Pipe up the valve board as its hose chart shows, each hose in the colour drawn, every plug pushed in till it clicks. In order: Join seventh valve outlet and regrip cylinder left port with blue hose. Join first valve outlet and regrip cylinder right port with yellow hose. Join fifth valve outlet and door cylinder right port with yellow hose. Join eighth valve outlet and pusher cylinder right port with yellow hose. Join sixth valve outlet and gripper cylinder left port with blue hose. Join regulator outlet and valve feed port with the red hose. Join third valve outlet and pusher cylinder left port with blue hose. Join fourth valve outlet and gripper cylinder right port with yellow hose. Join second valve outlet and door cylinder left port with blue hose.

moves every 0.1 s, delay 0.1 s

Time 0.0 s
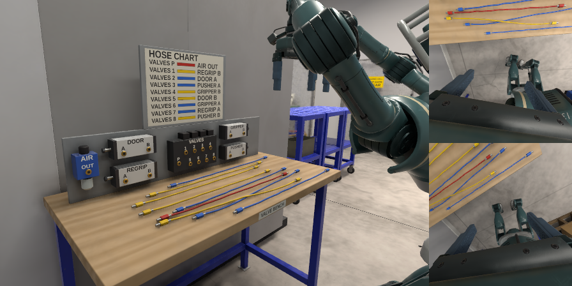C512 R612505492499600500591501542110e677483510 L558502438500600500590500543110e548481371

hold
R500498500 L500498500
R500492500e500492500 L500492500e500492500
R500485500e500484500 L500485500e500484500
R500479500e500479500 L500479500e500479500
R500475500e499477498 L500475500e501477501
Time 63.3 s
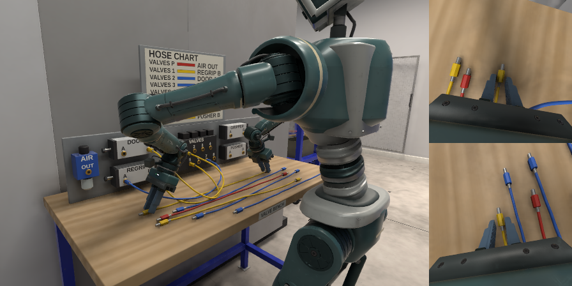C512 R566599551538586533567499426021e606511551 L450598447463587467432500574020e461517399

R500502500
hold
R500502500500500500479 L500502500500500500479
hold
hold
hold
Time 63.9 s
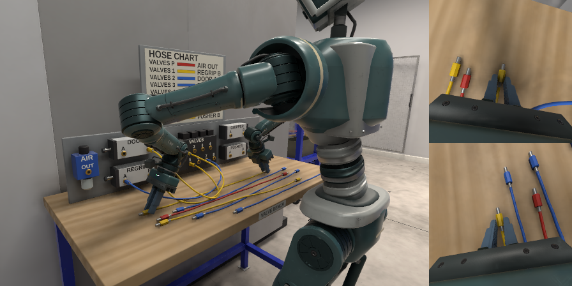C512 R565599551537586534567500426013e606511551 L450598447463587466432500574013e461517399

hold
hold
R500493499 L499493501
R500482498 L500482501
R502466496 L503466498
R506456491 L508456493
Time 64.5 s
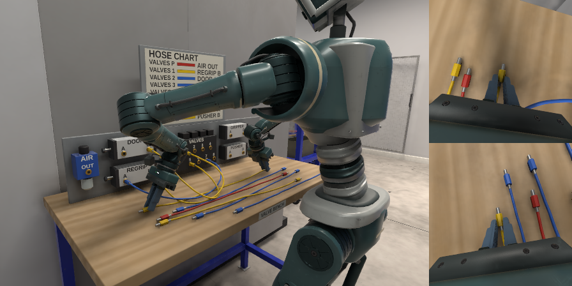C512 R565593550538587533567499426013e608507552 L450592447463587467433500574012e460513396

R516462481 L518461483500500500500
R527473471 L527473472
R533480465e519490502 L532479465e502488471
R534484464500500499500 L534483464
R532482469500496499500 L536482472500503500500
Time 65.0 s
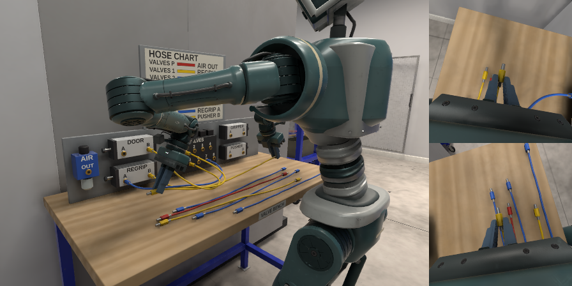C512 R577576537537587534568500426013e618500554 L463575434462587468433499574012e461506382

R528478477499492499500 L536478485501508499500
R515476495499487499500 L527476509502513499500
R500476512500484499500 L518478530502516500500
R492479521500483500500 L513481539503517500500e493493534
R491482522500482500500 L512483542503518499500e494486536
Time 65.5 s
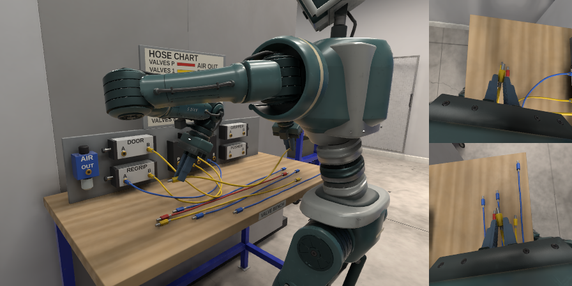C512 R586564532530587540580499441013e626495554 L477564435458588478448497585012e460504385

R491484522500481500500 L512486541503518500500e496485536
R490486523500481500500 L512488543504518500500
R490490523500482501500 L512491543504518499500
R490493523500482501500 L512494543504519499500
R491496523500482500500 L512497543504518500500
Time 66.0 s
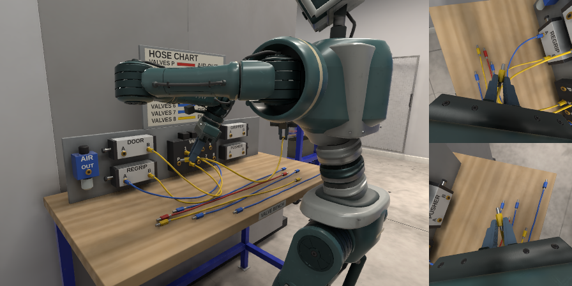C512 R581556544514587547596500472013e637489552 L484557458454589499480491598012e458499404

R491498523500481500500e518497494 L513498543504518500500
R490499522500481500500 L513499543504518500500
R490500522500482500500 L513500543504518500500
R490501522500482501500 L514501543503518500500
R490502522500482501500 L514502544504518500500
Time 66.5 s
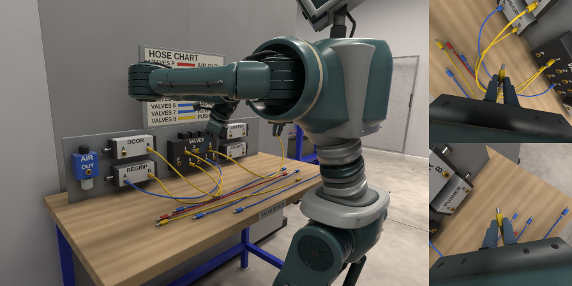C512 R575556558495587549599499511013e649489548 L492556485458588522518484597012e462498422

R490505523500482500500 L515504546504518499500
R490509524500482500500 L515508546504518499500
R490514525500481501500 L516512548504518500500
R490518525501482501500 L517514549504517500500
R489521525501483500500 L517517550503517499500
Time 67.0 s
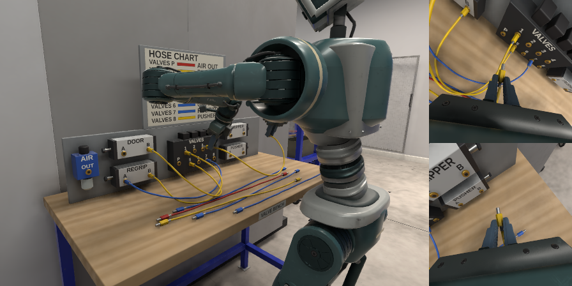C512 R569561571478587543590500544013e653492546 L500560511469586540550478584012e468502436

R489523525500484500500 L516520548503516499500
R488525524500486500500e486502506 L512523546503514500500
R487525524500488500500 L509525543503512500500
R487519519500492501500 L501523531502507499500
R489514513 L495521518501503499500
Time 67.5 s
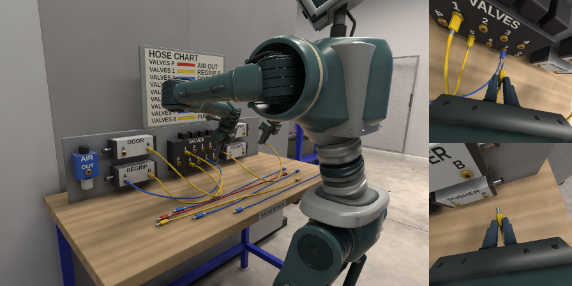C512 R563573584468587536576500565013e647494549 L507570535481584550569475568012e476508447

R492508508 L494515509
R495504504 L496508504
hold
hold
hold
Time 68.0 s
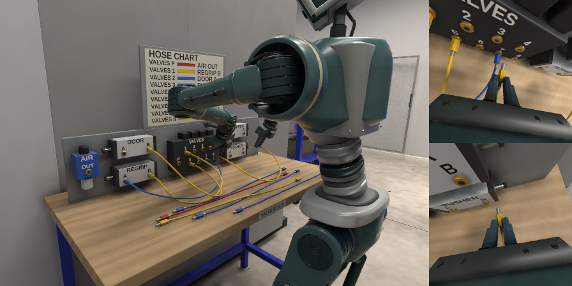C512 R559578588466587535574501568013e642495551 L505577540483584552571474566012e479511449

hold
hold
R496505499 L502504505
R491511497 L505508511
R483518495 L509514518
R479522495 L511516523
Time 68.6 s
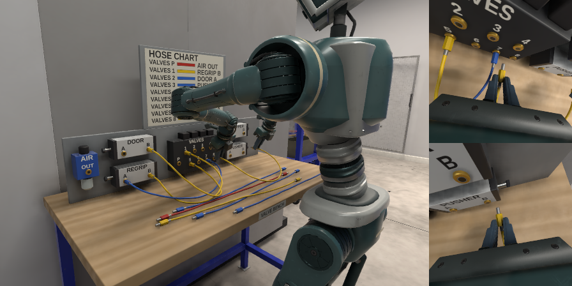C512 R555582587466587535574501567013e637497552 L508580545483584551570474566012e483514453

R481518499 L506513520
R485510503 L500507516
R490503504 L497503510
R494500505 L496501507
R496500505 L495500505
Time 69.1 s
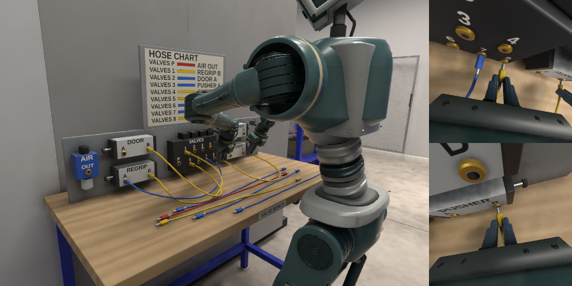C512 R548588588466587535574501567013e628500553 L508584553483584552570474566012e490516458

R496500505 L496499504
R497500504 L496500504
R498500503501500500500
hold
hold
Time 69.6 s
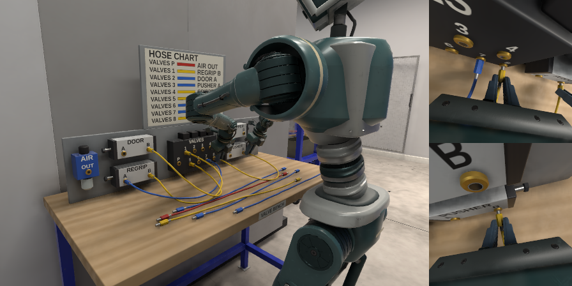C512 R547588589467587535574501568013e627500553 L507584554483584552570474566012e491516458

R496499505 L496500504
R493499508 L493500507
R492499509e490498501 L492500509
R491499511 L491500510501500501500
R492499509
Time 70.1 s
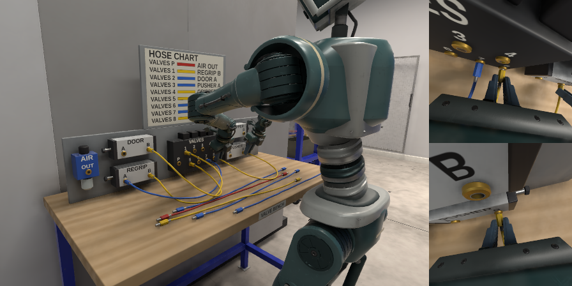C512 R546588590467588535574501567013e625500554 L506584555483585551570474566012e492517459

R493499508 L494500507
hold
hold
R497499504 L497500503
R501500500 L500500500
R501500499 L501500499
